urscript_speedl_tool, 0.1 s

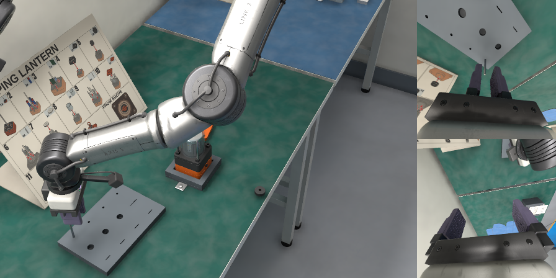R -445 687 725, 0 100 0, 88 0 -47, 94. L -295 945 739, 0 100 0, -6 0 -100, 20. Base. Camera 1046, -1 70 71, 100 1 0

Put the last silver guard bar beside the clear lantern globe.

speedl(in_tool([0.000, 0.000, 0.000, 0.00, 0.00, 0.00]), a=5) # right
rq_move(0) # right
speedl(in_tool([0.000, 0.000, 0.039, 0.00, 0.00, 0.00]), a=5) # left
rq_move(200) # left
set_base([0.000, 0.000, 0.00])
